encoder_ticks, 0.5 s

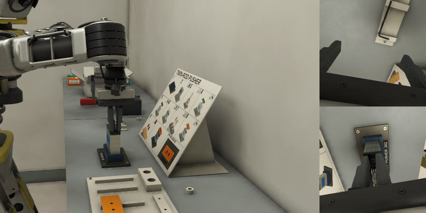R joints 104 37 -108 121 -85 76 -15, 355 -109 116, 0 0 -100, -99 -11 0, 12. L joints 105 63 -105 118 -85 85 -36, 383 256 142, 0 0 -100, 100 0 0, 110. Torso joints 434. Base. Camera 193 -1206 436, 26 94 -22, 97 -26 3
3227,2465,824,3419,1080,2918,1882,12,3242,2762,854,3394,1084,3020,1642,110,434,0,0,2048

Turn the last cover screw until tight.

3215,2467,838,3419,1075,2928,1525,12,3242,2762,854,3394,1084,3020,1642,110,434,0,0,2048
